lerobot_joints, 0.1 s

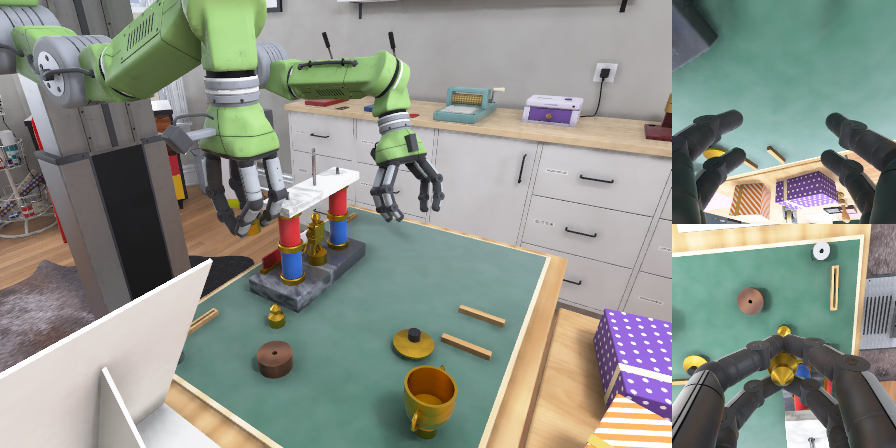R joints -3 11 53 48 58 -145 -116, 579 -176 200, 1 0 -100, -100 5 -1, 0, tips 19 -6 147, 18 5 147, -18 4 146, -18 -8 146. L joints 1 8 49 38 38 -86 -95, 670 151 113, 38 -20 -90, 48 88 0, 68, tips 18 42 146, 18 -42 146, -18 -42 147, -18 42 146. Torso joints 830. Base. Camera 935 -497 424, -50 74 -45, 83 56 -1
{"right_j1.pos": -2.7, "right_j2.pos": 10.5, "right_j3.pos": 53.3, "right_j4.pos": 48.3, "right_j5.pos": 57.8, "right_j6.pos": -145.5, "right_j7.pos": -116.2, "right_grip.pos": 0, "right_thumb_x.pos": 19.0, "right_thumb_y.pos": -5.9, "right_thumb_z.pos": 146.5, "right_index_x.pos": 18.4, "right_index_y.pos": 5.3, "right_index_z.pos": 146.9, "right_middle_x.pos": -18.4, "right_middle_y.pos": 3.9, "right_middle_z.pos": 146.3, "right_ring_x.pos": -18.4, "right_ring_y.pos": -7.6, "right_ring_z.pos": 146.0, "left_j1.pos": 0.5, "left_j2.pos": 7.8, "left_j3.pos": 49.0, "left_j4.pos": 38.2, "left_j5.pos": 37.6, "left_j6.pos": -86.0, "left_j7.pos": -95.5, "left_grip.pos": 54, "left_thumb_x.pos": 18.0, "left_thumb_y.pos": 41.8, "left_thumb_z.pos": 146.3, "left_index_x.pos": 18.4, "left_index_y.pos": -41.9, "left_index_z.pos": 146.2, "left_middle_x.pos": -18.4, "left_middle_y.pos": -41.9, "left_middle_z.pos": 146.6, "left_ring_x.pos": -18.4, "left_ring_y.pos": 41.7, "left_ring_z.pos": 146.5, "t1.pos": 829.7, "forward.pos": 0.0, "left.pos": 0.0, "turn_left.pos": 0.0}

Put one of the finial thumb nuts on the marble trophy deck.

{"right_j1.pos": -8.3, "right_j2.pos": 11.0, "right_j3.pos": 60.5, "right_j4.pos": 43.3, "right_j5.pos": 64.2, "right_j6.pos": -152.5, "right_j7.pos": -115.1, "right_grip.pos": 0, "right_thumb_x.pos": 18.7, "right_thumb_y.pos": 3.4, "right_thumb_z.pos": 142.2, "right_index_x.pos": 18.4, "right_index_y.pos": -8.9, "right_index_z.pos": 140.4, "right_middle_x.pos": -18.4, "right_middle_y.pos": -9.2, "right_middle_z.pos": 140.0, "right_ring_x.pos": -18.4, "right_ring_y.pos": 5.3, "right_ring_z.pos": 140.1, "left_j1.pos": 0.5, "left_j2.pos": 7.7, "left_j3.pos": 49.1, "left_j4.pos": 38.3, "left_j5.pos": 37.6, "left_j6.pos": -86.1, "left_j7.pos": -95.4, "left_grip.pos": 54, "left_thumb_x.pos": 18.0, "left_thumb_y.pos": 42.0, "left_thumb_z.pos": 146.3, "left_index_x.pos": 18.4, "left_index_y.pos": -42.4, "left_index_z.pos": 146.2, "left_middle_x.pos": -18.4, "left_middle_y.pos": -41.9, "left_middle_z.pos": 146.7, "left_ring_x.pos": -18.4, "left_ring_y.pos": 42.1, "left_ring_z.pos": 146.5, "t1.pos": 829.7, "forward.pos": 0.0, "left.pos": 0.0, "turn_left.pos": 0.0}
